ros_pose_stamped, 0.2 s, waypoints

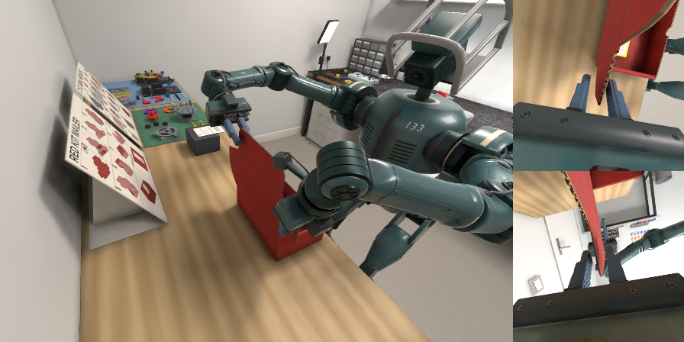R 592 -89 253, 0 93 -37, -100 0 -1, 23. L 595 140 169, -4 -37 -93, -100 1 4, 26. Base. Camera 826 374 535, -42 -69 -59, -87 48 5
right_pose: {position: {x: 0.5916, y: -0.0892, z: 0.2534}, orientation: {x: -0.586, y: 0.585, z: 0.394, w: 0.399}}
right_gripper: {position: 0.0227}
left_pose: {position: {x: 0.5948, y: 0.1400, z: 0.1685}, orientation: {x: 0.695, y: -0.694, z: 0.119, w: 0.146}}
left_gripper: {position: 0.0259}
base: {forward: 0.0000, left: 0.0000, turn_left: 0.000}

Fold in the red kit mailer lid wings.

right_pose: {position: {x: 0.5916, y: -0.0890, z: 0.2535}, orientation: {x: -0.586, y: 0.585, z: 0.394, w: 0.398}}
right_gripper: {position: 0.0000}
left_pose: {position: {x: 0.5948, y: 0.1400, z: 0.1685}, orientation: {x: 0.695, y: -0.694, z: 0.120, w: 0.146}}
left_gripper: {position: 0.0002}
